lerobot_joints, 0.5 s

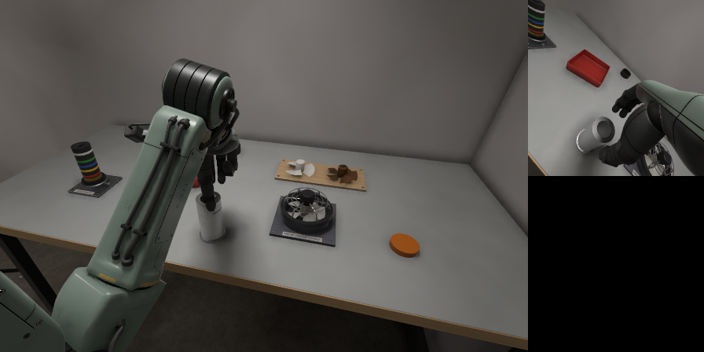R joints -25 -2 139 19 -104 -21, 391 232 988, 0 0 -100, 56 83 0, 73, tips 19 10 149, 31 102 150, 8 102 150, -13 49 80. Torso joints 686. Base. Camera 213 -198 1312, 49 68 -54, 82 -58 1
{"j1.pos": -24.7, "j2.pos": -1.7, "j3.pos": 139.1, "j4.pos": 18.9, "j5.pos": -104.1, "j6.pos": -21.4, "grip.pos": 63, "thumb_x.pos": 19.2, "thumb_y.pos": 9.9, "thumb_z.pos": 148.8, "index_x.pos": 30.7, "index_y.pos": 101.8, "index_z.pos": 150.1, "middle_x.pos": 8.3, "middle_y.pos": 101.5, "middle_z.pos": 149.8, "ring_x.pos": -13.4, "ring_y.pos": 48.7, "ring_z.pos": 79.8, "t1.pos": 685.9, "forward.pos": 0.0, "left.pos": 0.0, "turn_left.pos": 0.0}

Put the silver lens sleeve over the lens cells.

{"j1.pos": -27.0, "j2.pos": -6.3, "j3.pos": 137.0, "j4.pos": 17.2, "j5.pos": -97.1, "j6.pos": -21.9, "grip.pos": 49, "thumb_x.pos": 19.3, "thumb_y.pos": 17.6, "thumb_z.pos": 148.8, "index_x.pos": 30.7, "index_y.pos": 92.3, "index_z.pos": 150.1, "middle_x.pos": 8.3, "middle_y.pos": 91.7, "middle_z.pos": 149.9, "ring_x.pos": -13.3, "ring_y.pos": 48.7, "ring_z.pos": 80.1, "t1.pos": 685.9, "forward.pos": -0.1, "left.pos": 0.0, "turn_left.pos": 0.0}
